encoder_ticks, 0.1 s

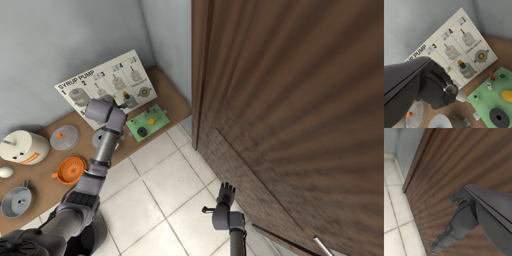R joints -23 -5 77 147 19 -152, 251 -147 689, -1 -10 -99, 100 -10 0, 96, tips 15 -12 123, 26 105 124, 5 106 125, -16 106 122, -40 102 103. L joints 4 20 96 -5 -73 45, 488 454 976, 0 0 -100, -75 -66 0, 20, tips 15 -29 124, 22 -63 126, 5 -65 126, -11 -40 59, -27 -38 54. Torso joints 618. Base. Camera 214 13 1705, 35 9 -93, 24 -97 0
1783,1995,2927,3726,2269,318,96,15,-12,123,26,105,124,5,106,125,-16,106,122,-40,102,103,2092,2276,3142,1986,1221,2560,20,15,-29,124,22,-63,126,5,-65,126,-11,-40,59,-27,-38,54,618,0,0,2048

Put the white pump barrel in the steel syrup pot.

1783,1994,2927,3723,2269,320,96,15,-12,123,26,105,124,5,106,125,-16,106,122,-40,102,103,2010,2374,3264,2046,1157,2646,5,17,-46,119,21,-52,123,5,-55,122,-11,-41,57,-27,-38,53,618,0,0,2048
